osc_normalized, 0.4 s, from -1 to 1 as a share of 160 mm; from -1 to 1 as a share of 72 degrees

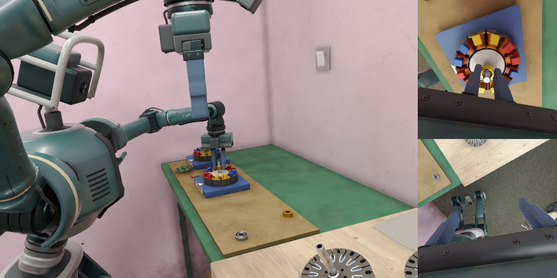R 385 -298 410, 0 0 -100, 0 -100 0, 110. L 430 361 95, 0 0 -100, 96 -27 0, 23. Base. Camera 389 -768 465, 1 97 -23, 99 -3 -10

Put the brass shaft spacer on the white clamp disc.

[0.000, 0.000, 0.000, 0.000, 0.000, 0.000, -1.00, 0.000, 0.001, -0.060, 0.000, 0.000, 0.000, 0.99, 0.000, 0.000, 0.000]
